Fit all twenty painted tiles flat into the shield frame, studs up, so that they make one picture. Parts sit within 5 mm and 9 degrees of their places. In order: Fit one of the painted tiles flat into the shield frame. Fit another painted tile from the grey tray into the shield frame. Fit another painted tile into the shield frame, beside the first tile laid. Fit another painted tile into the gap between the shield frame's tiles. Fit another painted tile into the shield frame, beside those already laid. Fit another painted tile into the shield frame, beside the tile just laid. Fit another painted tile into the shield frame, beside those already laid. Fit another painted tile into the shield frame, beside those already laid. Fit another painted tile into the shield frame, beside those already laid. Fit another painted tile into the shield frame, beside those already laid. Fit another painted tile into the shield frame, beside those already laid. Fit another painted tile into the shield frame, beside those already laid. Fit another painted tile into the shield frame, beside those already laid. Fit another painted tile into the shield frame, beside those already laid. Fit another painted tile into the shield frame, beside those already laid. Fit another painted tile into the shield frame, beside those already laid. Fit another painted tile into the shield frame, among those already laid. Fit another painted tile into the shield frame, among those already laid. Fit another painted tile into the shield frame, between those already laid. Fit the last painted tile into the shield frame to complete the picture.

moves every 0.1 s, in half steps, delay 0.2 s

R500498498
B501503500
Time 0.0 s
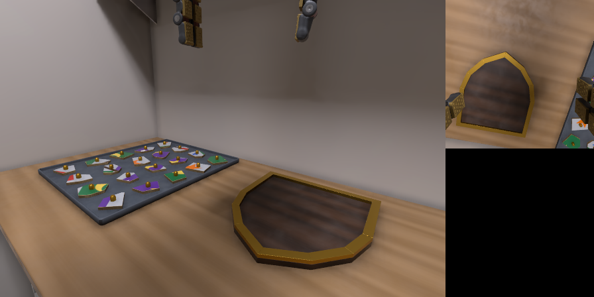C517 R504490329500600500409500541132e461359255

B504511500
R498496498 B508522500
B512533500
B516544501
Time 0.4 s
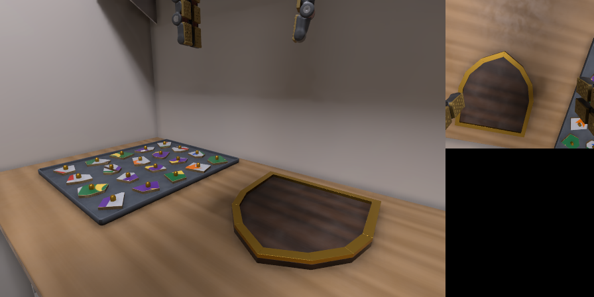C517 R502490331500600500409499541132e458359258

B519552501
B522559501
B523564500
B524567500
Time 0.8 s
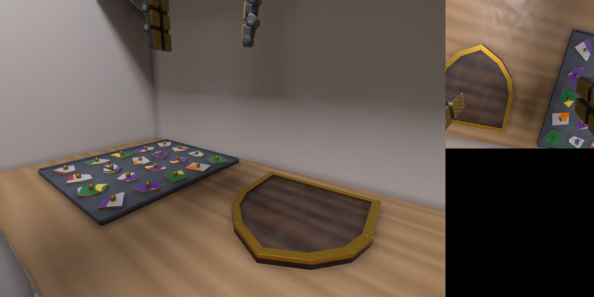C517 R485490347500600500409500541132e442359273

B524567501
B524565501
B522561501
B520555500
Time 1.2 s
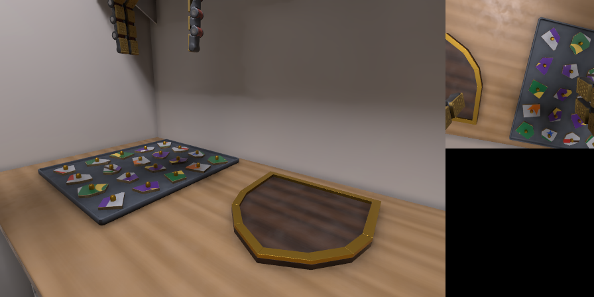C517 R464490367500600500409500541132e422359292

B517547500
B514537500
B510526501
B505514501
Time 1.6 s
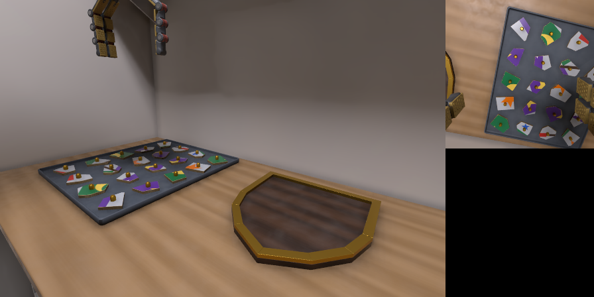C517 R449490382500600500409500541132e407359306

hold
hold
hold
hold
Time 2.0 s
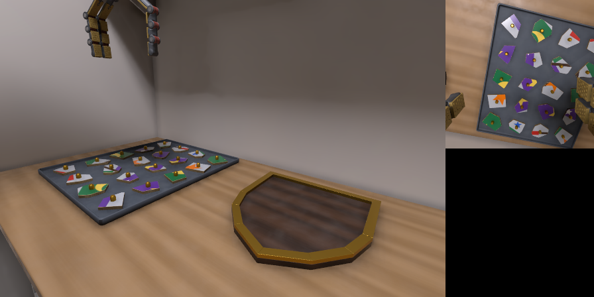C517 R447490384500600500409500541132e404359309

hold
R494500501500502500500
R489504502498504500500
R474514509496506501500
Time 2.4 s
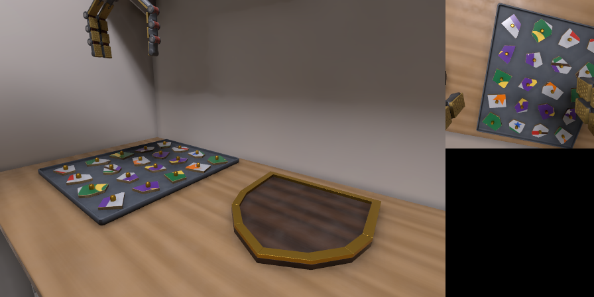C517 R446490384500600500409500541132e404359309

R455524520495510503500
R435538532493516505500
R423544540491520506500
R414548542491520506500
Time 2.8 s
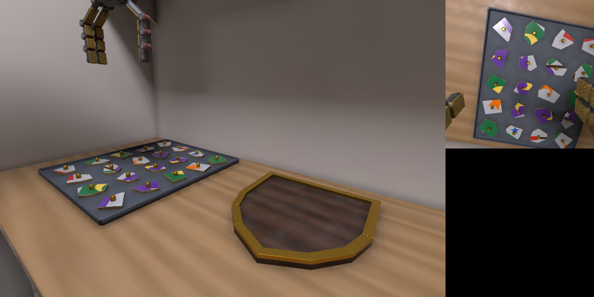C517 R438495388498600496412500548132e403361315

R417548541491520506500
R426540534493518507500
R442532525495514507500
R464518515499508506500
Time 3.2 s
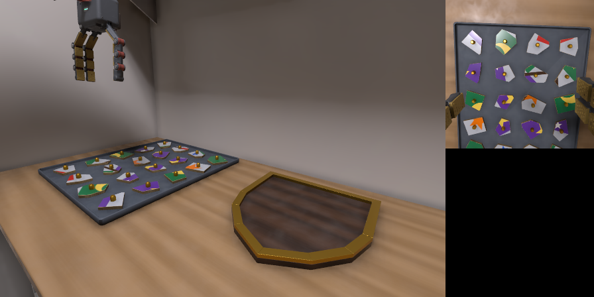C517 R421505397494599489420502559132e401368328

R483510505501504504500
R494500501502502502500
hold
hold
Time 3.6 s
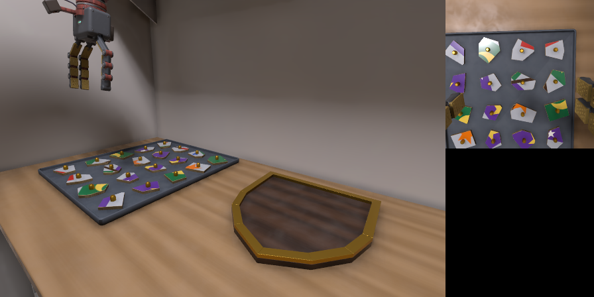C517 R416508400491599488422501563132e400370331

hold
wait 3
R503494494
hold
hold
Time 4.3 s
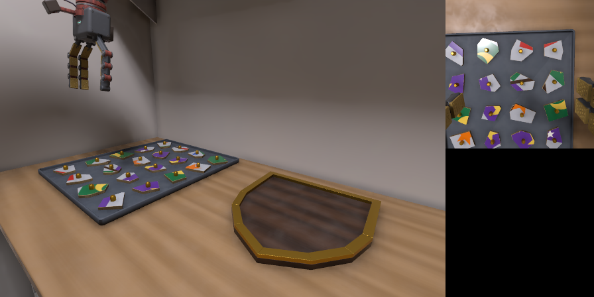C517 R416508400491599488422500563132e400370331

R501496496
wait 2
R506500499500500500460
R516504501502502500460
R534516503502502498460
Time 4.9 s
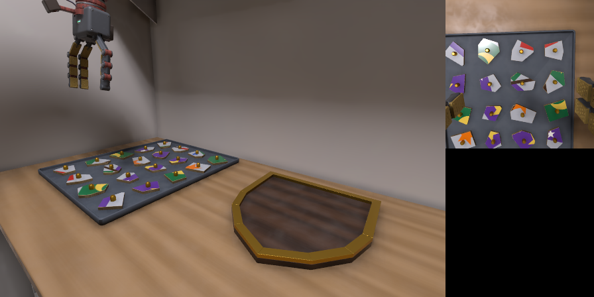C517 R416508399491599488422500563132e400370331

R554528504503502496500
R578544509505502497460
R595552514507504497460
R605558514505504495460
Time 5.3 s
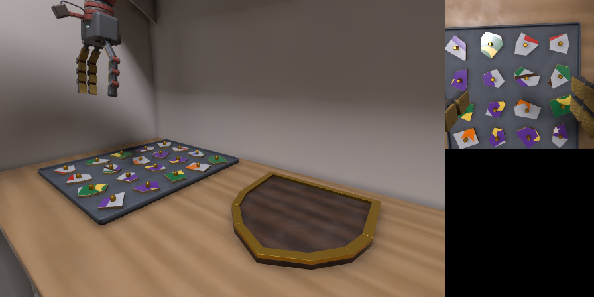C517 R422511400491599489423500564119e403372333

R609558515505504493460
R609560515507504493460
R609560515507504493460
R609562515507504493460
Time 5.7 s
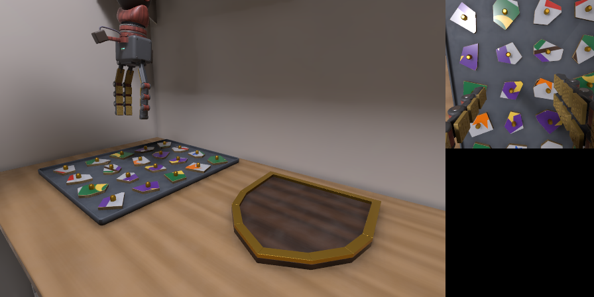C517 R445525405494600493425500566078e418384341

R607562517507504493460
R603564516505504493500
R593566514505504493500
R573562510505502493500
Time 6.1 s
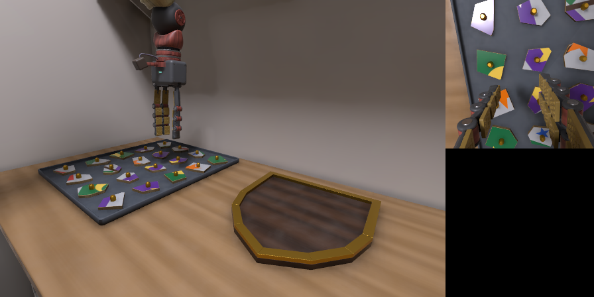C517 R467538408496600497427499568042e431396346

R554554506505502495500
R530534504
R514518503
R504504503
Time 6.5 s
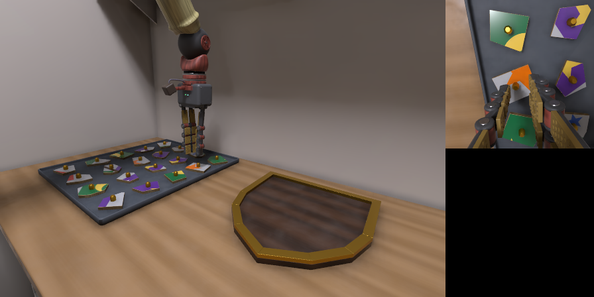C517 R481551410499600499428500570024e439407349

hold
hold
hold
hold
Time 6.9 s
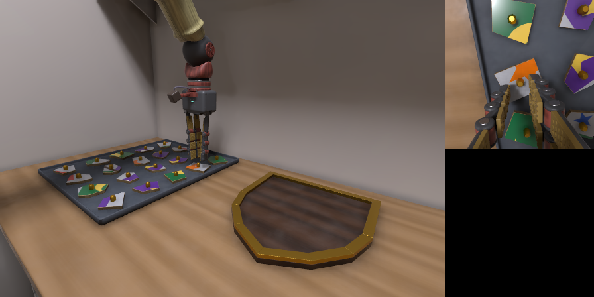C517 R483553411500600500428500570024e439408350

hold
R494496499
hold
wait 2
R500502500500502500500
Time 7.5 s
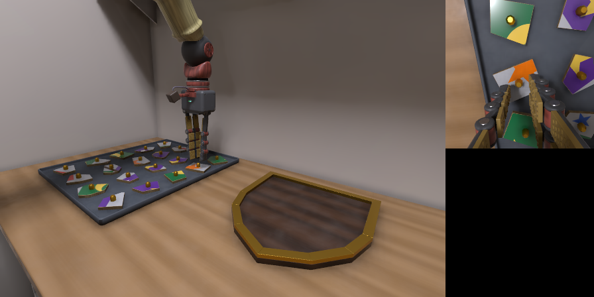C517 R482553411500600500428500570024e439408350

R500510500
R500516500500502498500
R500518500502502498500
R500514500
R500508498500502500476
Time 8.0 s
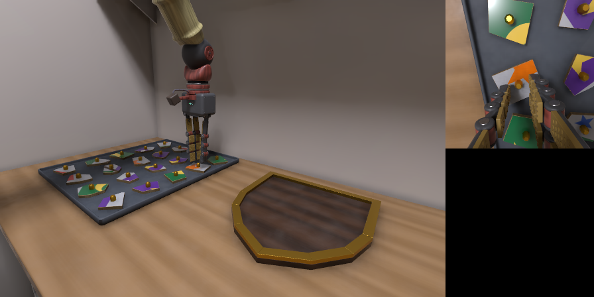C517 R482556411500600500429500570024e439410351

hold
R498498498500500500500
hold
hold
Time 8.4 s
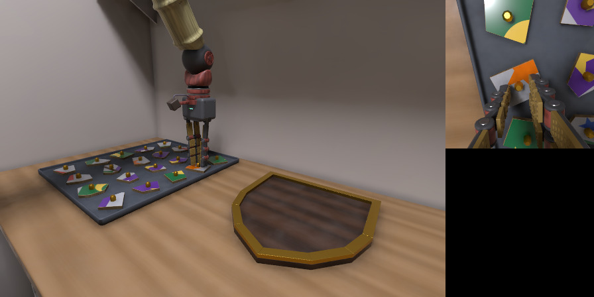C517 R482558411500600500430500571024e440412351

hold
hold
hold
hold
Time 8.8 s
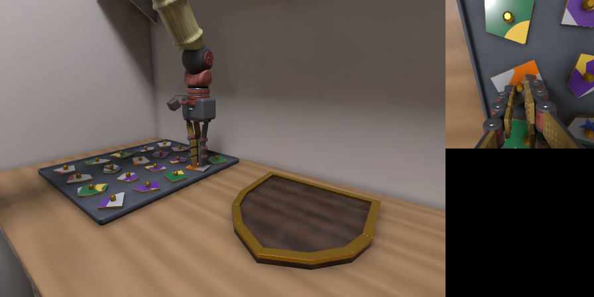C517 R482558411500600500430500571011e440412351

hold
hold
R498490498
R501480496
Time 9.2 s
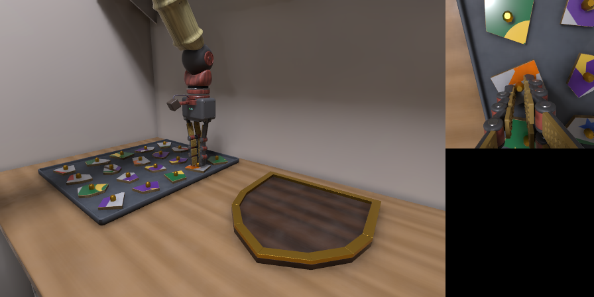C517 R482558411500600500430500571011e440412351

R512462490
R530450479500502500500
R558450462500506500500
R584464447500510500500
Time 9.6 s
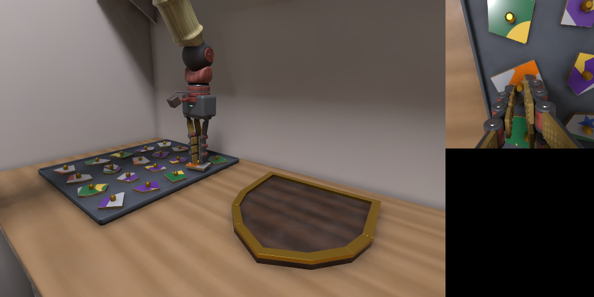C517 R484553410500600500430500571011e440407348

R600480436500510500500
R609490434500510500500
R609496432498510500500
R607496431498510500500
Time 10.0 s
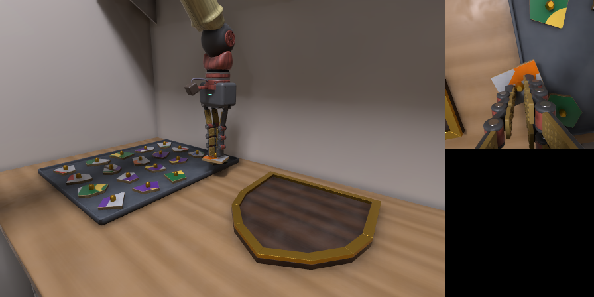C517 R501547400500600501434499575011e449407340

R607494433498510498500
R605496433500510498500
R607496433500512498500
R607496431500512498500
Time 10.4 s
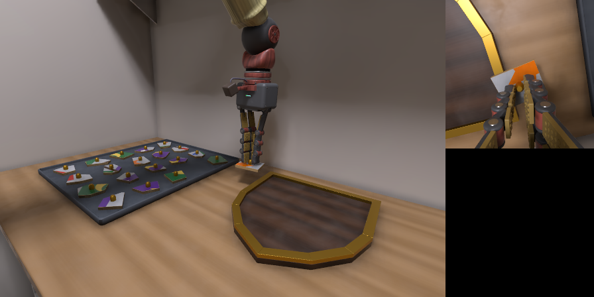C517 R524547386499600500440500580011e461412333

R607496431500510498500
R607496433498510498500
R602500434498510498500
R597506440498510498500
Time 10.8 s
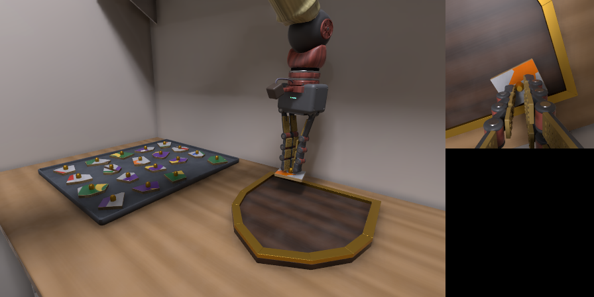C517 R546547372499600500446499584011e472421325

R579514448501508496500
R561520461501506496500
R535516476500504498500
R517510487
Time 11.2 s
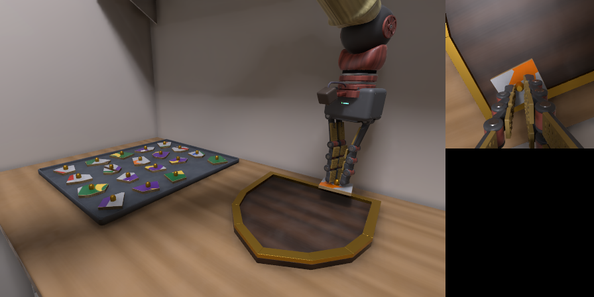C517 R565550361499600500451500587011e481434319

hold
R496498497500500498500
hold
hold
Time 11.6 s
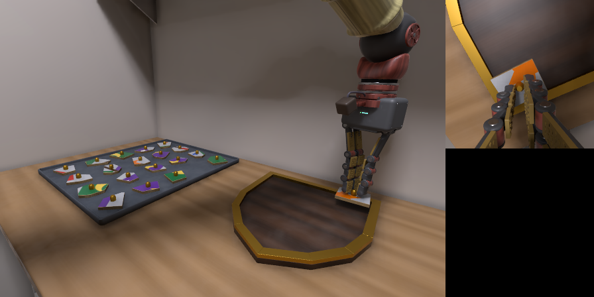C517 R569552359500600500453500588011e482437318

R498494500
R500496502500502500500
R499500504500506500500
R499504504500508500500
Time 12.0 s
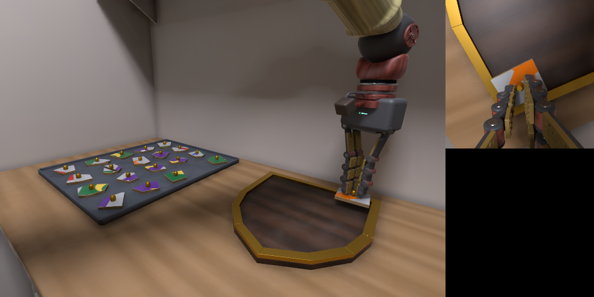C517 R569552359500600500453500588011e482438318

R500510502500506498500
R500510500500504498500
R496510499
R496506499
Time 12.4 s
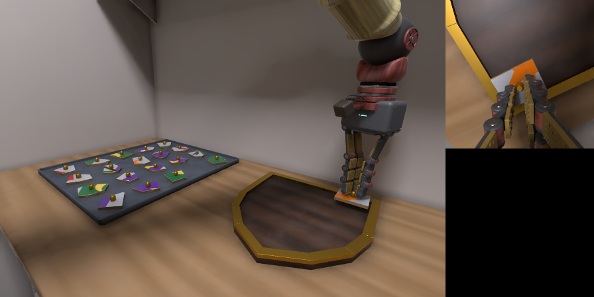C517 R570554360500600500457500590011e482441319

R496502497
R498500498
R498498498
R496500497
